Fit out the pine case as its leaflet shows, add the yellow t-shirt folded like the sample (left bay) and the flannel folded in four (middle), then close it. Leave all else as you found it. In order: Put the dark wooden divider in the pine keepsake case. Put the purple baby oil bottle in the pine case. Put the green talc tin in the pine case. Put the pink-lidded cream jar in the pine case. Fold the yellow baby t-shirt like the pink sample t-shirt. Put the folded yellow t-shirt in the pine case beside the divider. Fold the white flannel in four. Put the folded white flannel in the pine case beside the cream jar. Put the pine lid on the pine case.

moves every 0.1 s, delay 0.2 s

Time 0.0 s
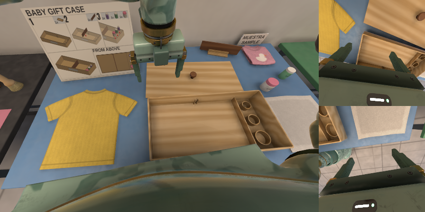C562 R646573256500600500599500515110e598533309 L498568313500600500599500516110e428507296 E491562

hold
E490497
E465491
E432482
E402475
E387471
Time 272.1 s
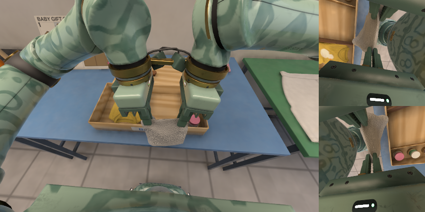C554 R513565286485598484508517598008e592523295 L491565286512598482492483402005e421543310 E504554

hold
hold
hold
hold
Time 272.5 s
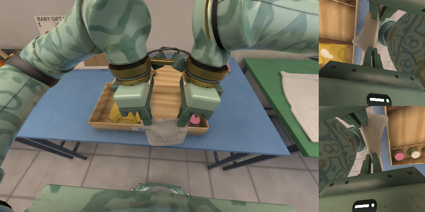C554 R513565286485598484508517598008e592523295 L491565286512598482492483402005e421543310 E504554

hold
hold
hold
hold
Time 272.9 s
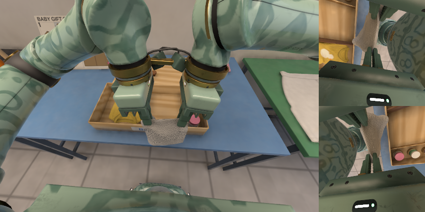C554 R513565286485598484508517598008e592523295 L491565286512598482492483402005e421543310 E504554

R500502497499500500500 L499502497499500501500
R500506494497500500500 L499506494497500501500
R500510492494499499500 L499510491494499501500
R500513490492499499500 L499513489493499501500
R500516489492500500500 L499516489492500501500
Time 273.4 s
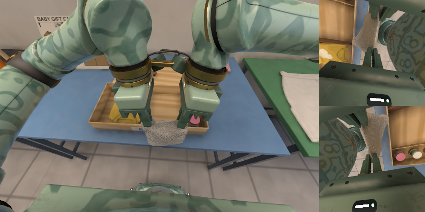C554 R513566285485597482508519598008e592524295 L491566285511597480492481402005e421544310 E504554

R500519490493500500500 L499518490492500501500
R500521492493499500500 L499520492493500501500
R500521494494500500500 L499522494494500501500
R500521497495500500500 L499522497495500501500
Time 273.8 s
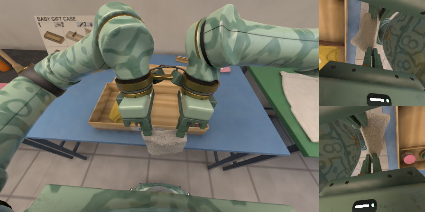C554 R513573281485595471507530595008e592530296 L491573281510595469493470405005e421552309 E504554

R500520499495500500500 L500521499495499500500
R501518504496500500500 L500519504496499500500
R501516510497500500500 L500516509497500500500
R501511515 L501510515497500500500
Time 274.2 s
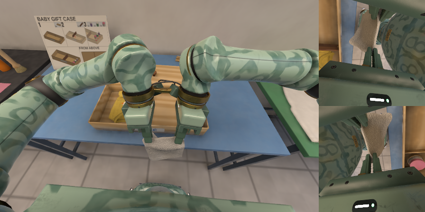C554 R512582280485592463507538592008e592539296 L490582279510592462493462408005e419559306 E504554

R501506518499500500500 L501506519498500501500
R501503518 L500503519
R502502516499500500500 L501502516
R501502512 L501502512500500500500
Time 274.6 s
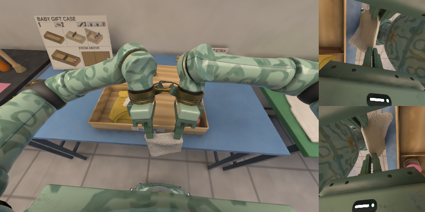C554 R513587286485590460507542591007e592543295 L491587286509590458494458409005e417560305 E504554

R501501508e498504500 L500501508
R500500504 L500500504
hold
hold
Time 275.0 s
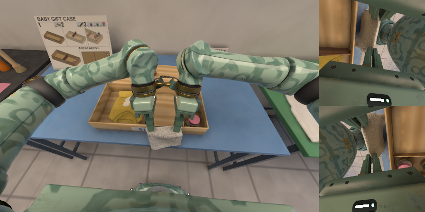C554 R514588292485590459507543590007e591544296 L491588291509590458493458409005e417558306 E504554

hold
hold
hold
R501500502 L500500502499500500500
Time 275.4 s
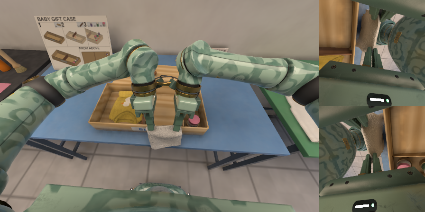C554 R513588292485590459507542590007e591544296 L491589292509590458493458409005e417558306 E504554

R501501505 L500501505
R501502509 L500502508
R501503512 L500502511
R501503514499500500500 L501503514
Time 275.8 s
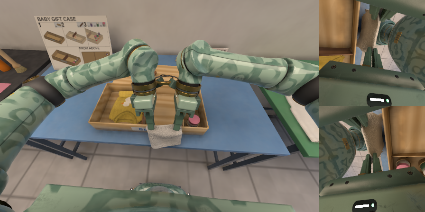C554 R514588294485590459507542590007e591544296 L491589293509590457493458410005e418558306 E504554

R501504516 L501504517499500500500
R501504517 L501504517
R501504517500500500500 L501504517
R501506516499500500500 L501505516499500501500
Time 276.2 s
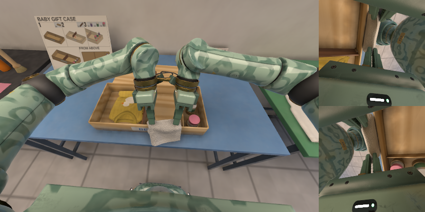C554 R514590300485589458507544590007e589545296 L492590299509590456493457410005e418557307 E504554

R501508515 L501507515498500501500
R501508515499500500500 L501508515
R501508514498500500500 L501508515499500500500
R501509514 L501509514499500500500
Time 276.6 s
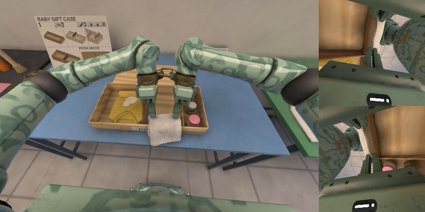C554 R515593307485589457506545589007e586546297 L492593307509589454494455411005e420555308 E504554

R501510514499500500500 L501510513499500500500
R501511513 L501511513
R500512512 L500512513
R500512513 L500512512
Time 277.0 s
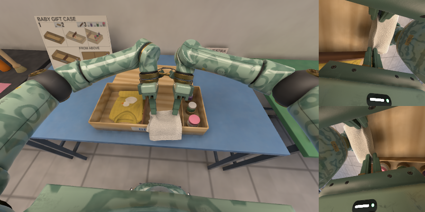C554 R515597314484587454506547588007e583548298 L493597313509588453494453412005e423555308 E504554

R501512513 L501512512
R501512513501500500500 L501512513
R501512513502500500500 L501512513501500500500
R501510513 L501511513502500500500
